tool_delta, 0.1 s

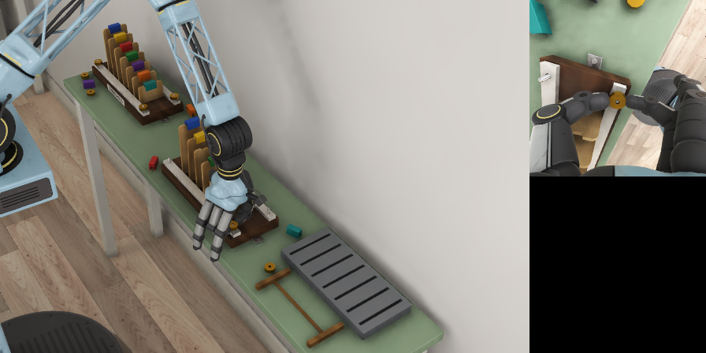R -79 1236 1304, 0 100 0, -65 0 -76, 21, tips 0 -24 157, 30 96 176, 0 21 159, -30 94 177. Base. Camera 1284, 0 63 77, 100 0 0

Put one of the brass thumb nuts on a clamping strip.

R500500501500500500505t500497500i500500500m500503500r500500500
